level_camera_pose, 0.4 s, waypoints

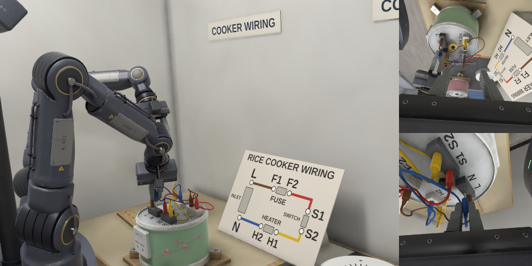R -156 388 1211, -14 84 53, -97 -1 -24, 10. L -145 246 1362, 28 84 -46, 83 3 56, 51. Base. Camera 606, -1 17 98, 100 7 0
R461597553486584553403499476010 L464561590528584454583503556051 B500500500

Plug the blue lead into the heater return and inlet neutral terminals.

R461598553486584553403500476000 L464562590528584454583503556051
